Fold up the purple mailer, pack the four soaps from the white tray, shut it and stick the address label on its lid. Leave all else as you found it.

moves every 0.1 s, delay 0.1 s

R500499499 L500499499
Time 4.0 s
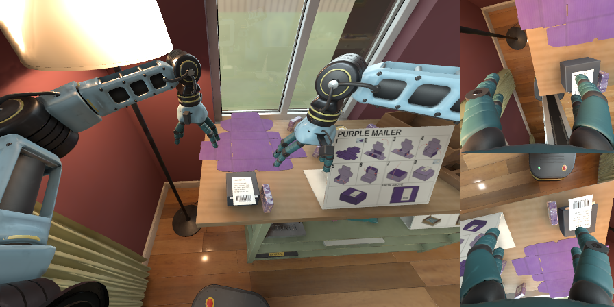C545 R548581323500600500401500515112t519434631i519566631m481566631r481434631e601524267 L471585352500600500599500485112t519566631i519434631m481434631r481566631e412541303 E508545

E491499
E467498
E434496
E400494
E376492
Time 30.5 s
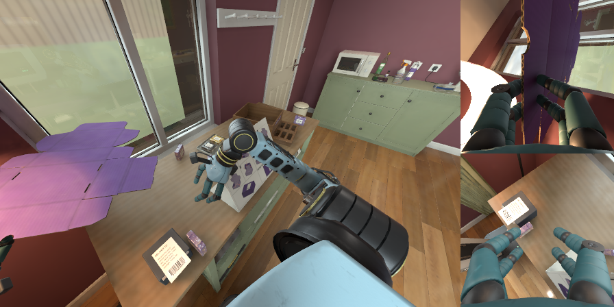C542 R478602321448585488478500598049t519468631i519532631m481532631r481468631e569599318 L361590287495451587491587549000t519505629i519493631m481493631r481505629e425620192 E457541

B495485504
L502498500 B493481504
B492477505
B491474506
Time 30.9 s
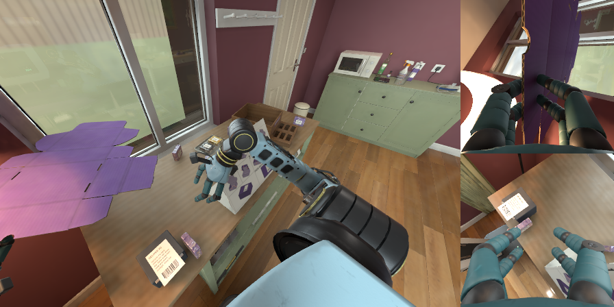C542 R478602321448585488478500598049t519468631i519532631m481532631r481468631e569599318 L362590287495451587491587549000t519506629i519493631m481493631r481505629e425620192 E457541

B490471507
B489468507
B488465508
B487462508
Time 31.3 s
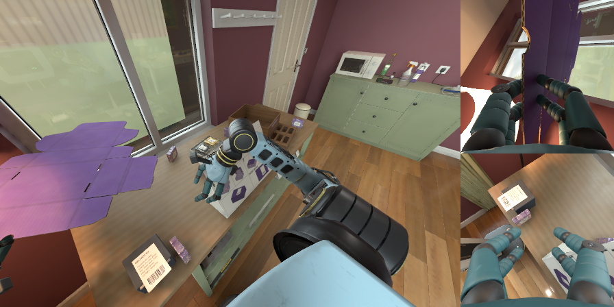C542 R478602321448585488478500598049t519468631i519532631m481532631r481468631e569599318 L361590287495451587491587549000t519506629i519493631m481493631r481505629e425620192 E457541

B485459509
B484456510
B484453511
B483451511
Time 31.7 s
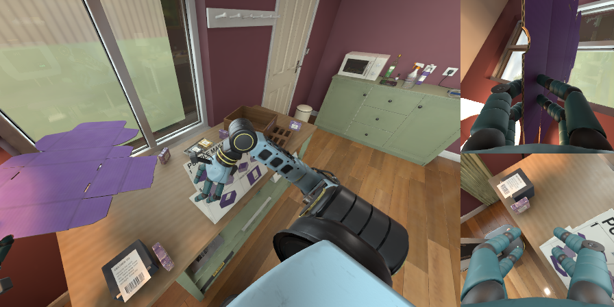C542 R478602321448585488478500598049t519468631i519532631m481532631r481468631e569599318 L361590287495451587491587549000t519506629i519493631m481493631r481505629e425620192 E457541

Lt500482491i500537468m500538468r500472482 B482448511
B481445512
B481443513
B480441514
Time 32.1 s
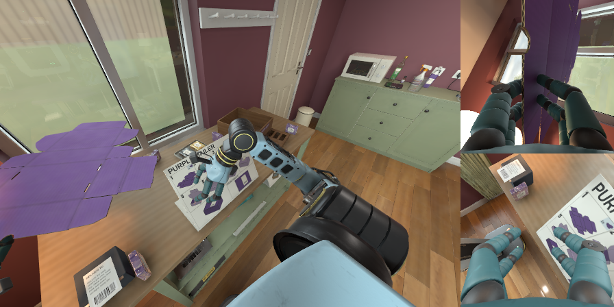C542 R478602321448585488478500598049t519468631i519532631m481532631r481468631e569599318 L361590287495450587491587549000t519506629i519493631m481493631r481505629e425620193 E457541

B479439514
B478437514
B477435514
B477433515
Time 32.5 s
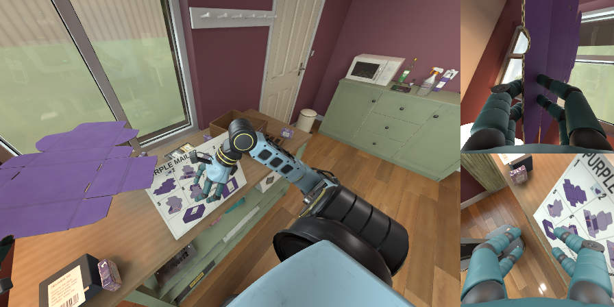C542 R478602321448585488478500598049t519468631i519532631m481532631r481468631e569599318 L361590287495451587491587549000t519506630i519493631m481493631r481505629e425620192 E457541

B477432515
B476430516
B475429516
B475428516
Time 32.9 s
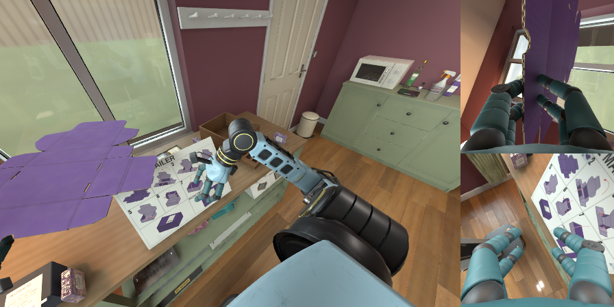C542 R478602321448585488478500598049t519468631i519532631m481532631r481468631e569599318 L361590287495451587491587549000t519506630i519493631m481493631r481505629e425620192 E457541

B475427516
B475426517
B475426517
B475426517
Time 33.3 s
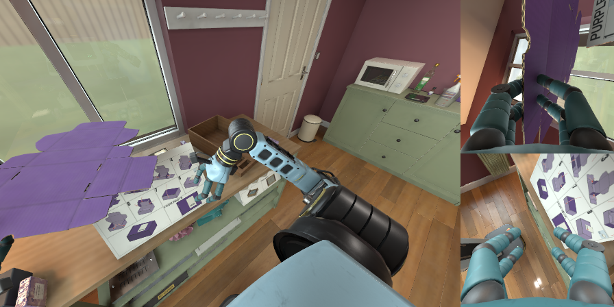C542 R478602321448585488478500598049t519468631i519532631m481532631r481468631e568599318 L361590287495451587491587549000t519506630i519493631m481493631r481505629e425620193 E457541

Lt500483492i500538467m500538467r500472483 B475425517
B474425517
B474425516
B474425516
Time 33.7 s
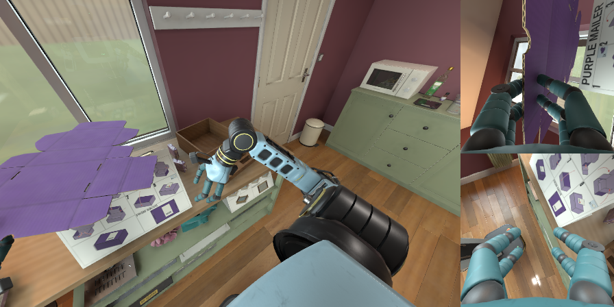C542 R478602321448585488478500598049t519468631i519532631m481532631r481468631e569599318 L361590287495451587491587549000t519506630i519493631m481493631r481506630e425620192 E457541

B475425517
B475426517
B475427516
B475428516
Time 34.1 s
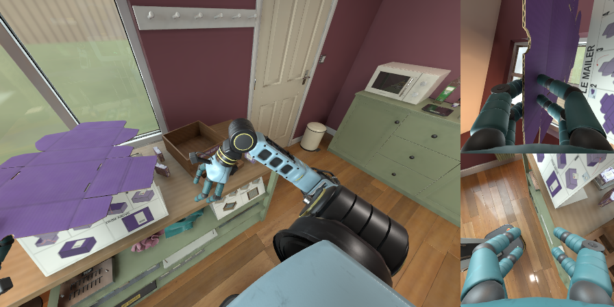C542 R478602321448585488478500598049t519468631i519532631m481532631r481468631e568599318 L361590287495451587491587549000t519506630i519493631m481493631r481506630e424620192 E457541

B476429516
B476430516
B477431516
B477432515
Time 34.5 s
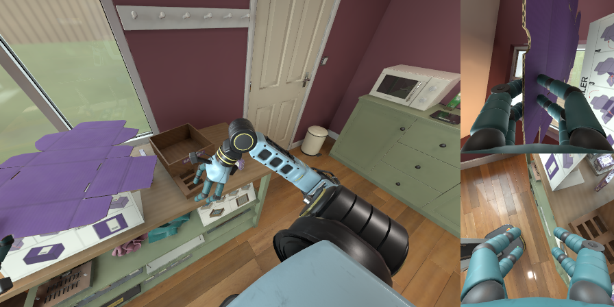C542 R478602321448585488478500598049t519468631i519532631m481532631r481468631e568599318 L361590287495451587491587549000t519506630i519493631m481493631r481506630e424620192 E457541

B477434515
B478436514
B479438514
Li500538466m500538466r500472483 B479440513
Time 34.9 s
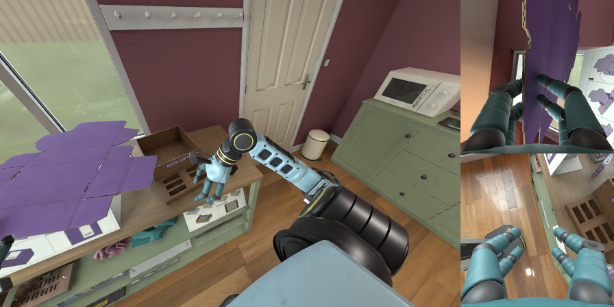C542 R478602321448585488478500598049t519468631i519532631m481532631r481468631e571599319 L361590287495451587491587549000t519506630i519493631m481493631r481506630e428620193 E457541

B480442513
B481445513
B482447512
B482449511
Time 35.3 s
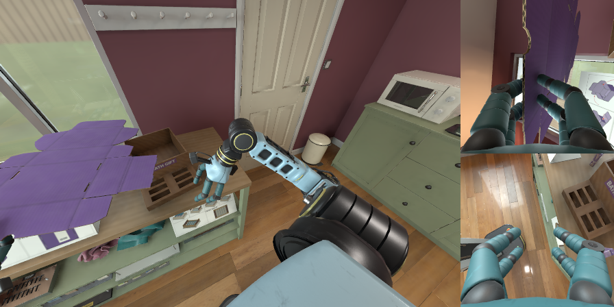C542 R477602321448585488478500598049t519468631i519532631m481532631r481468631e568599318 L361590287495451587491587549000t519506630i519493631m481493631r481506630e424620192 E457541

B483452511
B484455510
B486458509
B487461509
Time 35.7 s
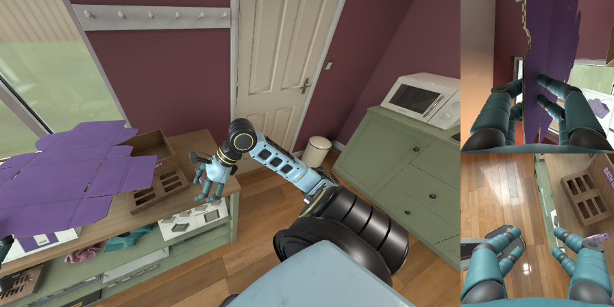C542 R477602321448585488478500598049t519468631i519532631m481532631r481468631e568599318 L361590287495451587491587549000t519506630i519493631m481493631r481506630e424620192 E457541

B487464509
B488467508
B489470506
B491473506
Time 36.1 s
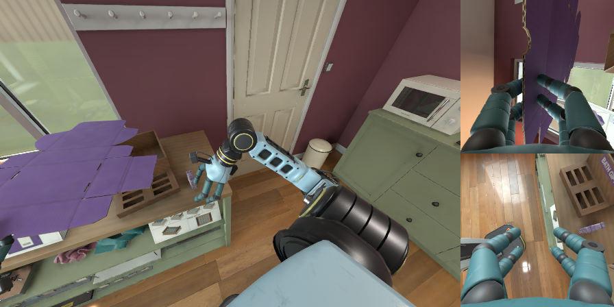C542 R478602321448585488478500598049t519468631i519532631m481532631r481468631e570599318 L361590287495451587491587549000t519506630i519493631m481493631r481506630e426620192 E457541

B492476505
B493480505
B494483504
B495487503
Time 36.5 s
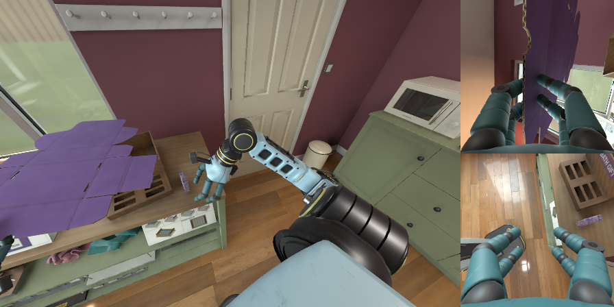C542 R477602321448585488478500598049t519468631i519532631m481532631r481468631e568599317 L361590287495451587491587549000t519506630i519493631m481493631r481506630e424620192 E457541

B496490502
Lt500483492m500539465r500473484 B498494501
B499497501
B499497502
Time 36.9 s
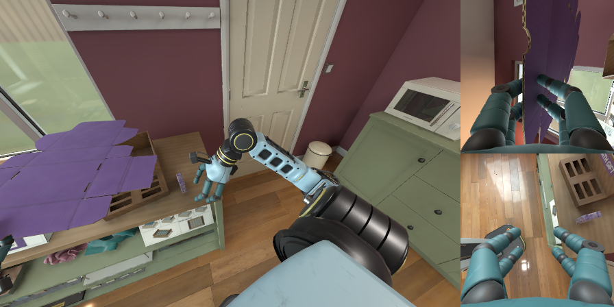C542 R477602321448585488478500598049t519468631i519532631m481532631r481468631e568599318 L361590287495451587491587549000t519506630i519493631m481493631r481506630e424620192 E457541

B496493507
B493487514
B490481521
B487474527
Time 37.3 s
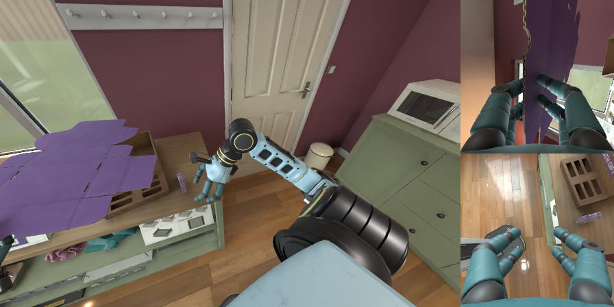C542 R478602321448585488478500598049t519468631i519532631m481532631r481468631e570599318 L362590287495451587491587549000t519506630i519493631m481493631r481506630e426620192 E457541

B484468532
B481463538
B479459544
B477454549
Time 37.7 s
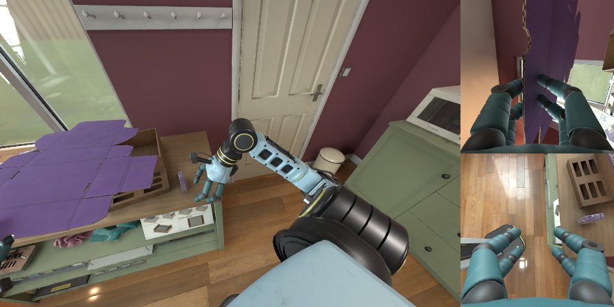C542 R478602321448585488478500598049t519468631i519532631m481532631r481468631e569599318 L361590287495451587491587549000t519506630i519493631m481493631r481506630e425620192 E457541

B475449553
B473445557
B471441561
B470438564
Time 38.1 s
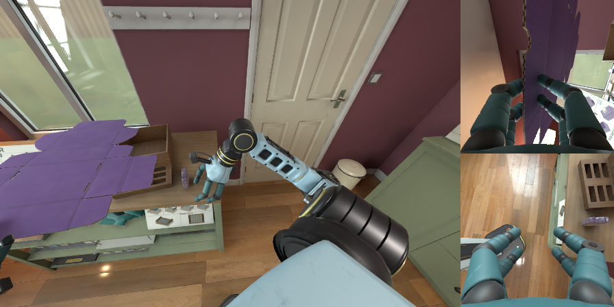C542 R478602321448585488478500598049t519468631i519532631m481532631r481468631e569599318 L361590287495450587491587549000t519506630i519493631m481493631r481506630e425620193 E457541

B470436566
B469434568
Lt500484493i500538465m500539464 B468433570
B468432571
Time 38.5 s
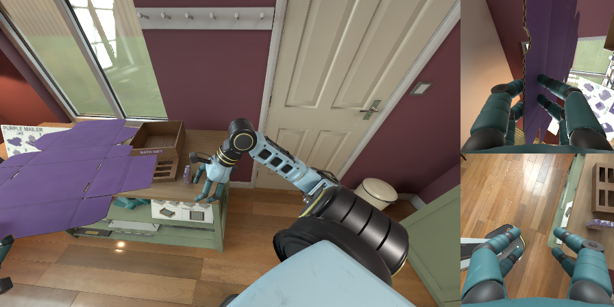C542 R478602322448585488478500598049t519468631i519532631m481532631r481468631e568599318 L361590287495450587491587549000t519506630i519493631m481493631r481506630e425620193 E457541

B468432571
B468432570
B468433569
B469434567
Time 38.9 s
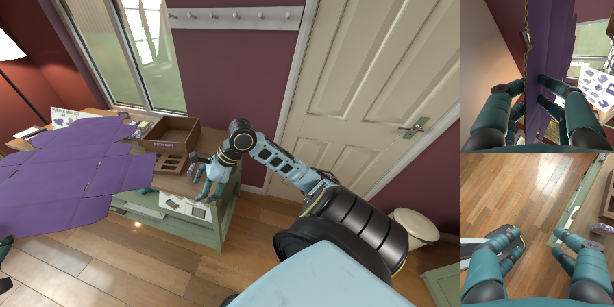C542 R477602322448585488478500598049t519468631i519532631m481532631r481468631e568599318 L361590287495451587491587549000t519507630i519494630m481493631r481506630e424620193 E457541

B470437565
B471440563
B472443560
B474446556
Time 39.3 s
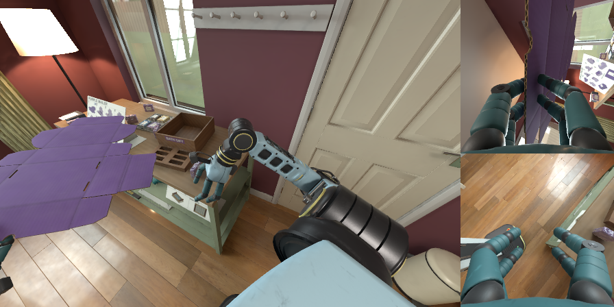C542 R477602322448585488478500598049t519468631i519532631m481532631r481468631e568599318 L361590287495451587491587549000t519507630i519494630m481493631r481506630e424620193 E457541

B476451551
B478456546
B480461541
L499500498 B483465536
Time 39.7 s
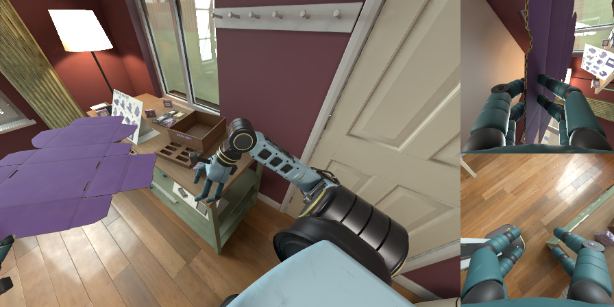C542 R477602322448585488478500598049t519468631i519532631m481532631r481468631e568599319 L361590287495451587491587549000t519507630i519494630m481493631r481506630e427620192 E457541

B485471530
B488477524
B491484518
B494489512
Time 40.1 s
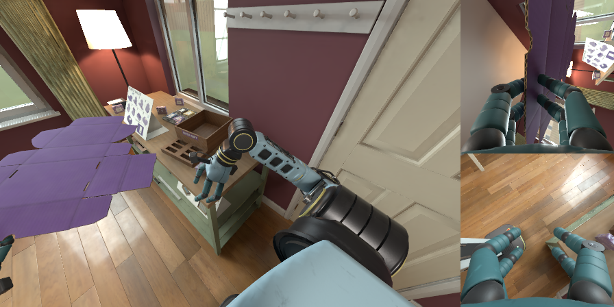C542 R477602321448585488478500598049t519468631i519532631m481532631r481468631e567599317 L361590287495451587491587549000t519507630i519494630m481493631r481506630e424620192 E457541

hold
hold
hold
hold
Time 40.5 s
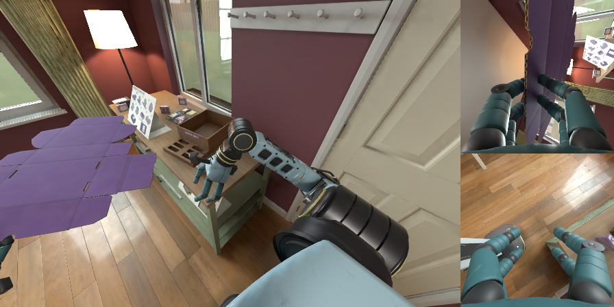C542 R477602321448585488478500598049t519468631i519532631m481532631r481468631e568599318 L361590287495451587491587549000t519507630i519494630m481493631r481506630e424620192 E457541

hold
hold
hold
hold
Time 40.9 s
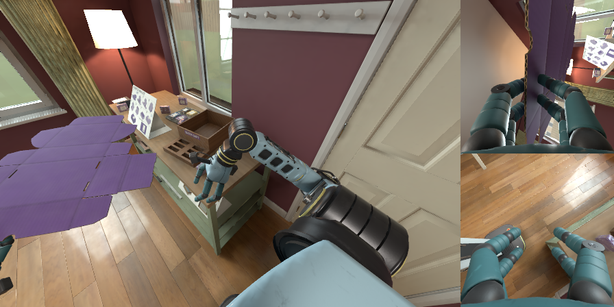C542 R478602321448585488478500598049t519468631i519532631m481532631r481468631e568599318 L361590287495451587491587549000t519507630i519494630m481493631r481506630e425620192 E457541

hold
L500500488501497500500
R499500499t500499500i500501500m500501500r500499500 L500501475501493500500
R492504498501497499500 L500502458501488500500
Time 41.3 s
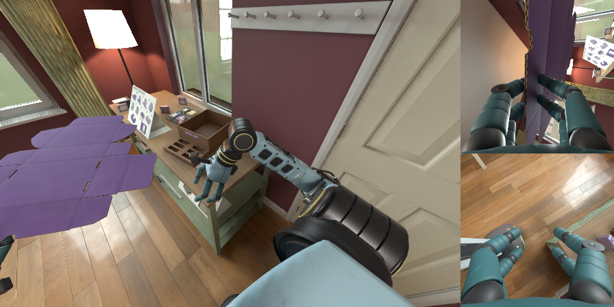C542 R478602321448585488478500598049t519468631i519532631m481532631r481468631e569599318 L361590287494451587490587549000t519507630i519494630m481493631r481506630e425620192 E457541

R482508498502494497500 L500503445501484500500
R467515498503490495500m500501500 L499504436501482500500
R455520498504487493500 L498505432501480500500
R447525498505485492500 L498505430501480500500
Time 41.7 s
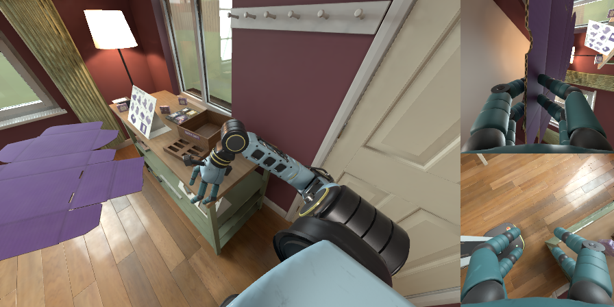C542 R473604321451586487473499596050t519467631i519533631m481533631r481467631e563598321 L360591272481451585483587547000t519507630i519494630m481493631r481506630e434622182 E457541

R443527498506483492500 L498505430501479500500e549502482
R441527497507482492500 L499504429502479500500e548500488
R440527497507482492500 L499504429502479501500e546499494
R440527497507482492500 L499504429502479501500e542497497
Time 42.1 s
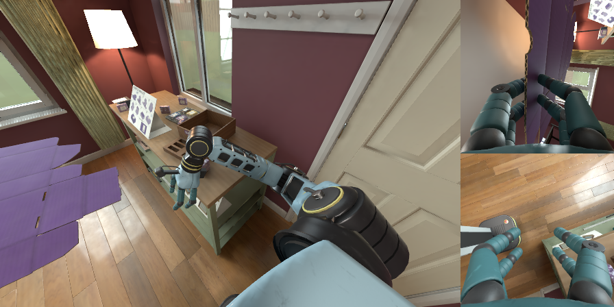C542 R458612321461590484458498591050t519467631i519533631m481533631r481467631e543599326 L359593252464451580475587542000t519507630i519494630m481493631r481506630e450623174 E457541

R440528497506483492500 L499505430501479501500e539496500
R440528497506482492500 L498505433501480500500e534496503
R441528497507483492500 L499505437502481500500t500483492m500539463r500473485
R444526497507483492500 L499503449502485501500
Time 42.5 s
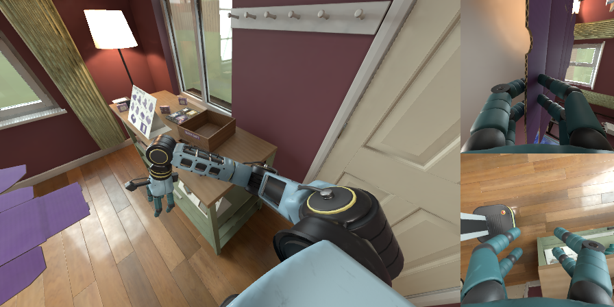C542 R436622321475595483439498579050t519467631i519533631m481533631r481467631e521597325 L358595227445451568465587534000t519507630i519494630m481493631r481506630e463621172 E457541

R448524497506485493500 L500502462502489501500
R459519498505488495500 L501501478
R470514498504491497500 L501500489
R484507499
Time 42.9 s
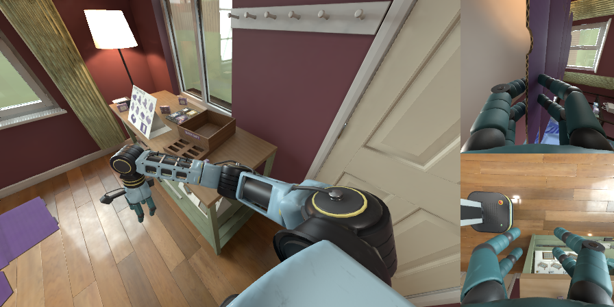C542 R419631320487598485426500567050t519467631i519533631m481533631r481467631e501589319 L358596213436451559460587529000t519507630i519494630m481494630r481507630e469621173 E457541

R493503500 L502499499501499501500
hold
R501500500
R501499500500500500500
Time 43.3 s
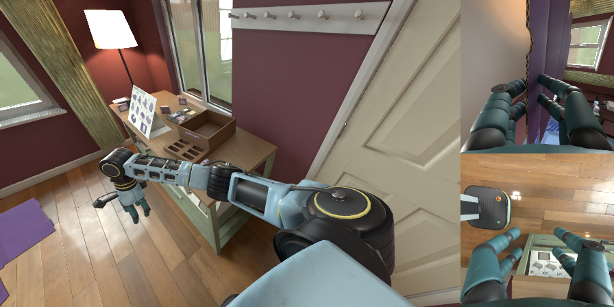C542 R414633320489599487423500564050t519467631i519533631m481533631r481467631e496587317 L358596212436450558460587529000t519507630i519494630m481494630r481507630e469621174 E457541

hold
hold
hold
hold
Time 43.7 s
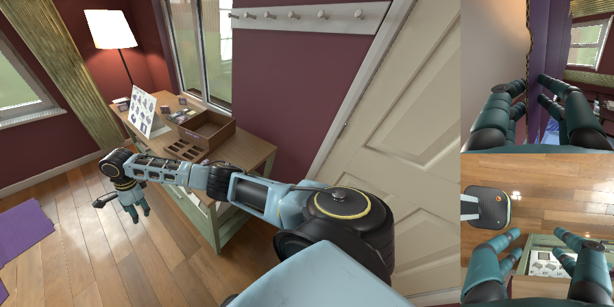C542 R414633320489599487423500564050t519467631i519533631m481533631r481467631e496587317 L357596212436450558459587529000t519507630i519494630m481494630r481507630e469621174 E457541

hold
R502499500 L502498501
L503498501
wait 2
R502500500
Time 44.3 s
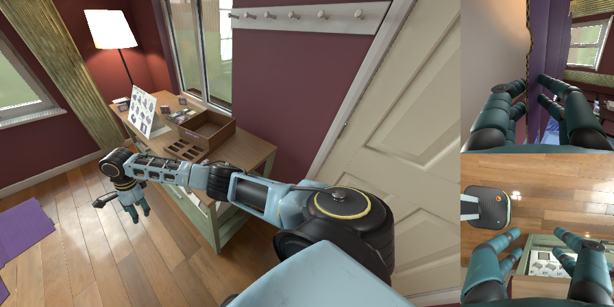C542 R414633320489599487423500564050t519467631i519533631m481533631r481467631e496587317 L358596212436450558460587529000t519507630i519494630m481494630r481507630e470621174 E457541

hold
hold
Re499503496
Re497509490
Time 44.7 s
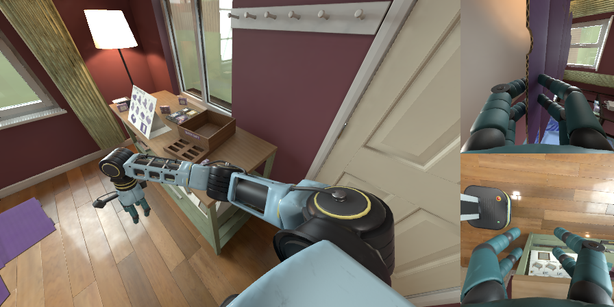C542 R414633320489599487423500564050t519467631i519533631m481533631r481467631e496587317 L358596212436450558459587529000t519507630i519494630m481494630r481507630e470621174 E457541

Re494514483
Re493517479
Re492515477
hold
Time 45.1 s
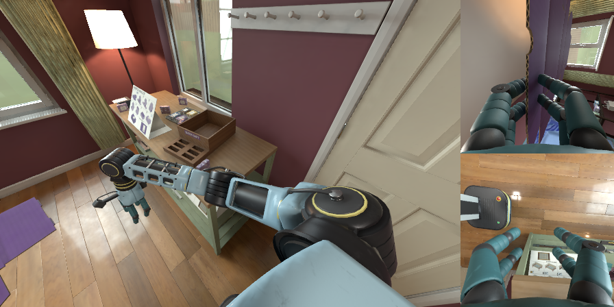C542 R414633320489598486423500563050t519467631i519533631m481533631r481467631e495590313 L358596212436450558459587529000t519507630i519494630m481494630r481507630e470621174 E457541

hold
hold
hold
Lr500472483
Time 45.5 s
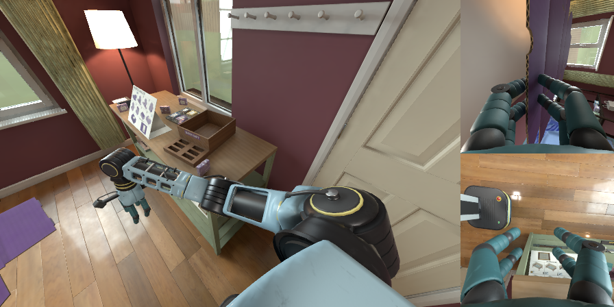C542 R414633320489598487423500564050t519467631i519533631m481533631r481467631e494593309 L358596212436450558459587529000t519507630i519494630m481494630r481507630e470621174 E457541

hold
hold
B501498500
B503491501
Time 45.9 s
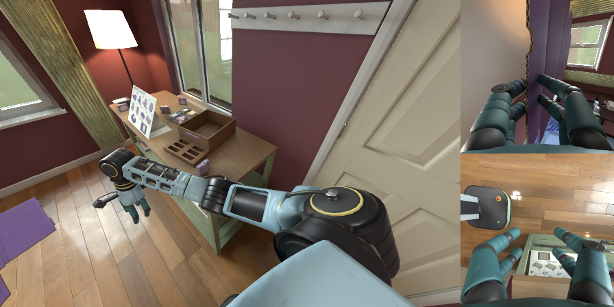C542 R414633320489599487423500564050t519467631i519533631m481533631r481467631e493593309 L358596212436450558459587529000t519507630i519494630m481494630r481506630e470621174 E457541

B505481501
B508471502
B510462502
B513454503
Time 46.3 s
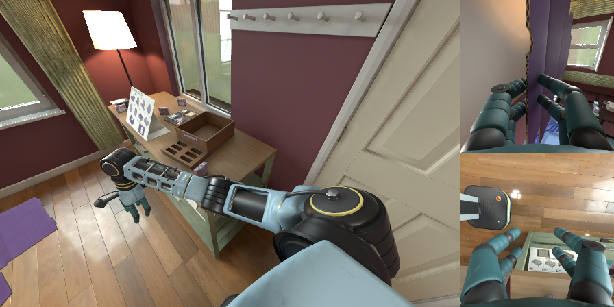C542 R415633321489599487423500564050t519467631i519533631m481533631r481467631e495593310 L358596213436450558460587529000t519507630i519494630m481494630r481506630e471621176 E457541

B515447503
B516442503
B517437503
B518434504
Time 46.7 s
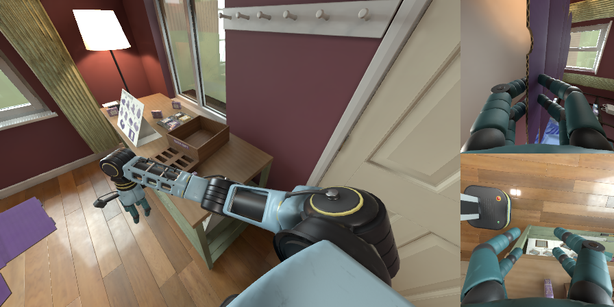C542 R415633321489599487423500564050t519467631i519533631m481533631r481467631e492593306 L358596212436450558460587529000t519507630i519494630m481494630r481506630e468621171 E457541

B519432504
R502499500 B519432504
B519432504
B518435504
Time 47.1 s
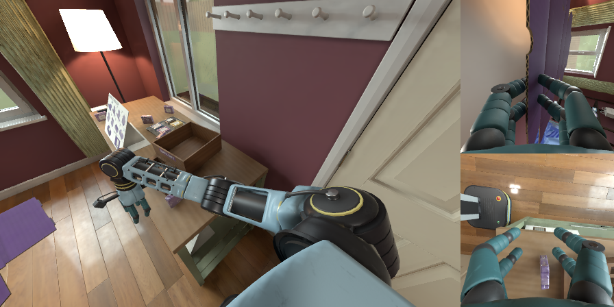C542 R414633320489598487423500564050t519467631i519533631m481533631r481467631e491593305 L358596212436450558459587529000t519507630i519494630m481494630r481506630e467621171 E457541

B517439504
B516444503
B514450503
B511458502
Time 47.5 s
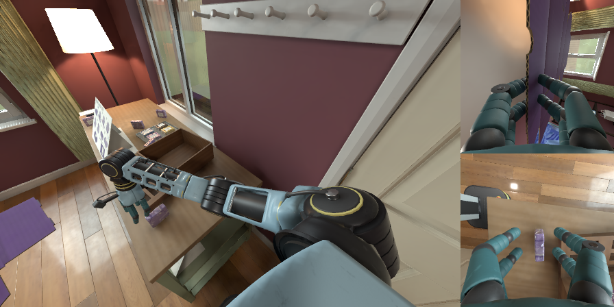C542 R414633320489598487423500564050t519467631i519533631m481533631r481467631e492593306 L358596212436450558459587529000t519507630i519494630m481494630r481506630e468621171 E457541

B509466502
B507475502
L499500497 B505485501
hold
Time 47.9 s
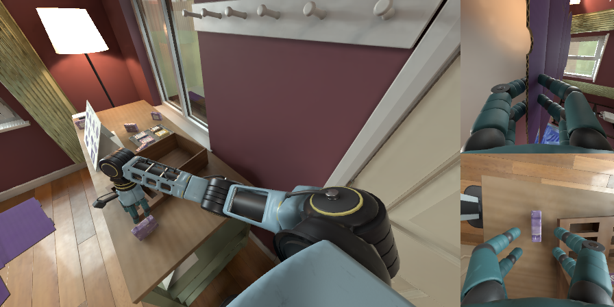C542 R414633320489598486423500564050t519467631i519533631m481533631r481467631e492593307 L358595212436450558459587529000t519507630i519494630m481494630r481506630e469620172 E457541

hold
hold
hold
hold
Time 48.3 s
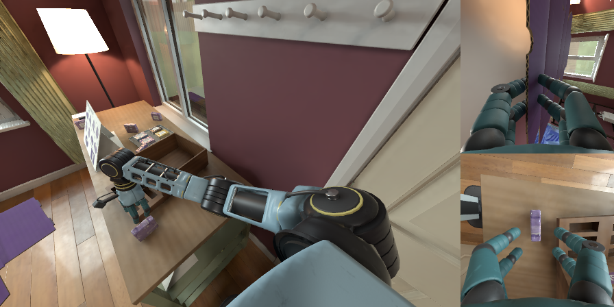C542 R415633320489599487423500564050t519467631i519533631m481533631r481467631e494593309 L358596212436450558460587529000t519507630i519494630m481494630r481506630e470621174 E457541

hold
hold
hold
hold
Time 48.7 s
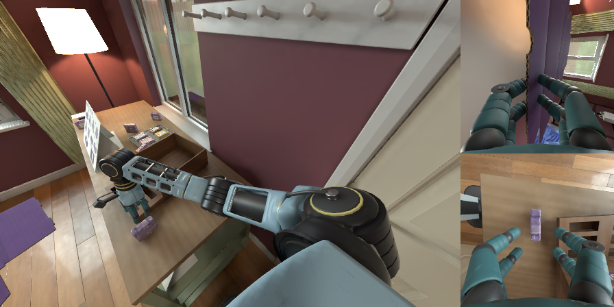C542 R414633320489599487423500564050t519467631i519533631m481533631r481467631e493593308 L358596212436450558459587529000t519507630i519494630m481494630r481506630e469621174 E457541

E510503
E535511
E569521
E601531
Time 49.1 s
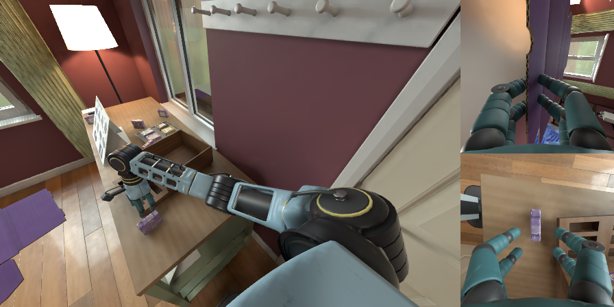C543 R421632326488599488427500569050t519467631i519533631m481533631r481467631e499593309 L357595222440450563462587532000t519507630i519494630m481494630r481506630e466620176 E461542

E621537
E623538
E607533
E575523
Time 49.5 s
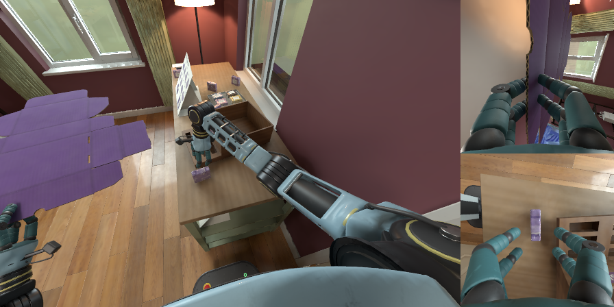C552 R475629353484599494468500595050t519467631i519533631m481533631r481467631e536590301 L370592290476450583481587546000t519507630i519494630m481494630r481506630e445617199 E489551

hold
hold
hold
Lm500538463r500473483
